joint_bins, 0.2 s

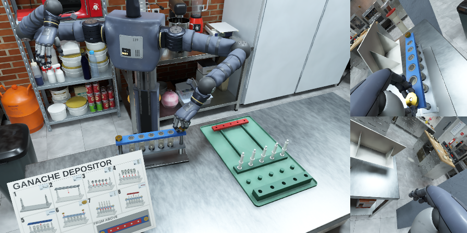R joints 87 73 -44 137 -92 103 -120, 379 -270 402, 0 0 -100, 100 0 0, 96, tips 15 -12 123, 21 106 124, 4 106 125, -13 107 122, -28 104 102. L joints 76 84 -87 113 99 -46 -24, 459 331 171, 0 0 -100, -68 73 0, 20, tips 14 -29 124, 24 -65 125, 6 -63 124, -10 -43 56, -22 -41 51. Torso joints 829. Base. Camera 1350 443 914, -79 -13 -60, -18 98 2

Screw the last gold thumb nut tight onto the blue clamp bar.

128 129 128 128 128 128 128 255 128 128 128 128 128 128 128 128 128 128 128 128 128 128 128 128 126 129 124 137 124 112 15 128 128 128 128 128 128 128 128 128 128 128 128 128 128 128 128 128 128 128
